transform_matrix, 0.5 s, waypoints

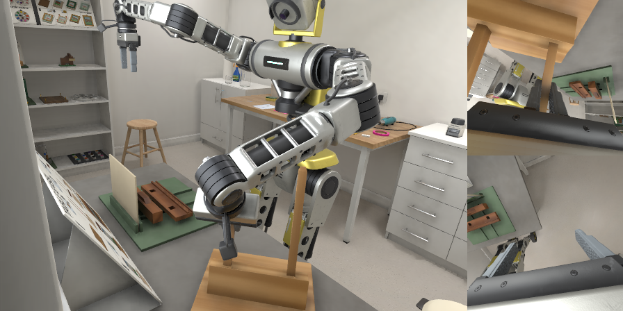R 421 -476 389, 0 0 -100, 0 -100 0, 110. L 456 315 162, -44 -47 -77, 74 -68 0, 15. Base. Camera 774 778 525, -53 -77 -35, -84 54 5
right matrix: 1.000 0.001 0.001 0.421 0.001 -1.000 0.000 -0.476 0.001 0.000 -1.000 0.389; gripper: 0.110
left matrix: 0.518 0.736 -0.436 0.456 0.566 -0.677 -0.470 0.315 -0.641 -0.004 -0.767 0.162; gripper: 0.015
base: 0.000 0.000 0.000

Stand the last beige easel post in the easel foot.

right matrix: 1.000 0.001 0.000 0.422 0.001 -1.000 0.000 -0.476 0.000 0.000 -1.000 0.389
left matrix: 0.522 0.736 -0.432 0.456 0.568 -0.677 -0.467 0.315 -0.636 -0.002 -0.771 0.160; gripper: 0.036
